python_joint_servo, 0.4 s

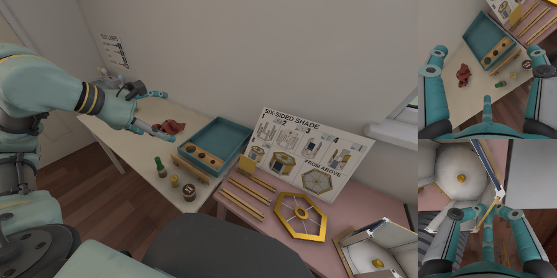R joints 114 102 -114 121 -131 113 -57, 271 -513 127, -1 0 -100, -77 -64 1, 3, tips 0 -12 146, 7 5 146, -5 5 146. L joints 63 71 -12 144 -124 115 -97, 381 278 374, 66 -31 -68, -54 -83 -15, 142, tips 0 82 147, 71 -41 147, -71 -41 147. Torso joints 305. Base. Camera 103 26 607, 71 23 -66, 31 -95 0
right.servo_j([1.989, 1.784, -1.993, 2.117, -2.295, 1.965, -0.989])
right.gripper.move(0.003)
right.move_thumb(0.000, -0.012, 0.146)
right.move_index(0.007, 0.005, 0.146)
right.move_middle(-0.005, 0.005, 0.146)
left.servo_j([1.095, 1.231, -0.206, 2.512, -2.160, 2.006, -1.697])
left.gripper.move(0.142)
left.move_thumb(0.000, 0.082, 0.147)
left.move_index(0.071, -0.041, 0.147)
left.move_middle(-0.071, -0.041, 0.147)
torso.move(0.305)
base.move(0.000, 0.000, 0.000)

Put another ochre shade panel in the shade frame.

right.servo_j([1.988, 1.784, -1.994, 2.116, -2.295, 1.964, -0.989])
right.gripper.move(0.026)
right.move_thumb(0.000, -0.024, 0.146)
right.move_index(0.018, 0.011, 0.146)
right.move_middle(-0.017, 0.010, 0.146)
